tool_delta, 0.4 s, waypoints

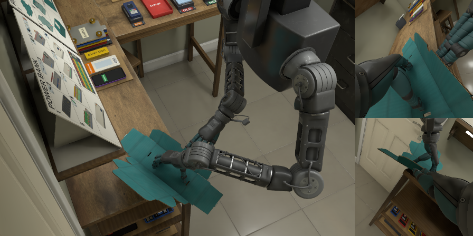R 118 1311 839, -17 98 -14, -75 -22 -63, 29, tips 55 104 74, 27 144 93, 6 152 104, -17 139 104. L -18 1288 724, -11 99 -13, 80 1 -60, 96, tips 11 13 122, 20 -108 123, 5 -106 125, -12 -108 121. Base. Camera 2110, 0 80 60, 100 0 0

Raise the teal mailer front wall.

R457511440503517499505t500500500i499502501m499508489r499504495 L511504512499502500492t519497501i506507503m499499500 B500500500
